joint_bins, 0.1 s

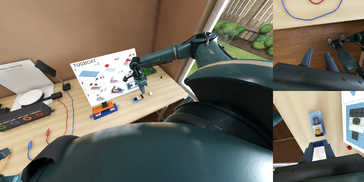R joints 84 60 -109 103 -95 80 -33, 389 -329 861, -20 -12 -97, 96 -23 -16, 31. L joints 94 77 -124 132 70 -67 -153, 295 299 869, 0 -2 -100, -52 -85 1, 38. Torso joints 430. Base. Head -38 51. Camera 90 -47 1352, 50 -39 -77, -61 -79 0

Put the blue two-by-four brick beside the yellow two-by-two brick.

124 121 128 124 127 126 131 0 128 128 128 128 128 128 128 87 128 128 128 128 128 128
